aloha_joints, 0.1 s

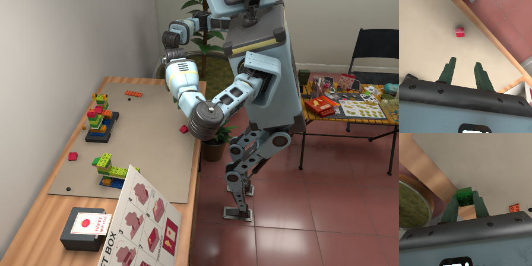R joints 104 25 -84 102 83 -94 95, 464 -73 92, 1 0 -100, 31 95 0, 30. L joints 121 71 -81 134 105 -101 98, 340 301 203, 0 0 -100, -56 83 0, 40. Torso joints 445. Base. Camera 77 1271 963, 13 -72 -68, -98 -18 1
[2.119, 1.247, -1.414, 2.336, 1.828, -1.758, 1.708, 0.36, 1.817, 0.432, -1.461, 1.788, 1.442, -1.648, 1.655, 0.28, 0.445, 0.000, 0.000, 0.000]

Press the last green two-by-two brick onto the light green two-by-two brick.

[2.119, 1.247, -1.415, 2.336, 1.827, -1.757, 1.708, 0.36, 1.882, 0.426, -1.413, 1.784, 1.518, -1.711, 1.661, 0.19, 0.445, 0.000, 0.000, 0.000]
